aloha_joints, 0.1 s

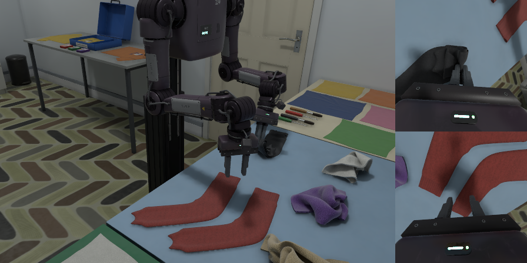R joints 2 4 5 103 13 -105 24, 450 -288 873, 0 0 -100, -66 -75 0, 41. L joints -3 8 -14 102 -75 -57 60, 375 16 832, 12 -46 -88, -57 -76 32, 6. Torso joints 806. Base. Camera 855 -1029 1425, -54 72 -45, 79 61 2
[-0.060, 0.141, -0.249, 1.785, -1.310, -1.002, 1.042, 0.06, 0.027, 0.063, 0.082, 1.804, 0.232, -1.838, 0.410, 0.37, 0.806, 0.000, 0.000, 0.000]

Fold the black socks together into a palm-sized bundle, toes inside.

[-0.064, 0.196, -0.217, 1.809, -1.326, -0.871, 1.147, 0.04, 0.028, 0.063, 0.081, 1.806, 0.232, -1.840, 0.411, 0.37, 0.805, 0.000, 0.000, 0.000]
